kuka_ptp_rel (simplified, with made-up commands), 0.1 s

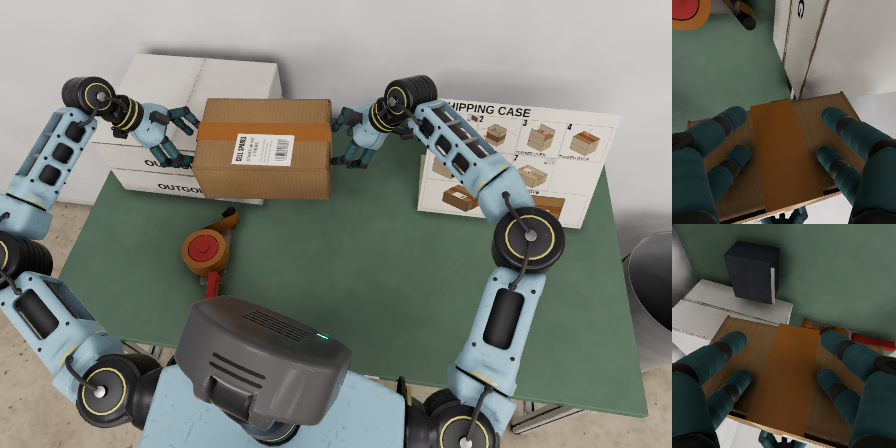R joints 111 23 -103 66 -52 65 28, 606 -21 314, 17 54 -83, -96 -9 -26, 57, tips 19 -37 131, 19 37 131, -19 37 131, -19 -37 131. L joints 105 61 -90 76 -61 80 18, 577 299 313, 26 -50 -83, 96 9 25, 58, tips 19 37 131, 19 -37 131, -19 -37 131, -19 37 131. Torso joints 650. Base. Camera -17 -98 1062, 50 8 -86, 12 -99 -2

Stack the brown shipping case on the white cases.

R: PTP_REL {A1 -0.08, A2 -0.23, A3 0.00, A4 -0.31, A5 0.02, A6 0.06, A7 -0.06}
R: GRIP(57.9)
L: PTP_REL {A1 -0.08, A2 -0.08, A3 -0.01, A4 -0.27, A5 0.06, A6 0.03, A7 -0.19}
L: GRIP(58.3)
SET_base({forward 0.6, left 1.0, turn_left -0.05})
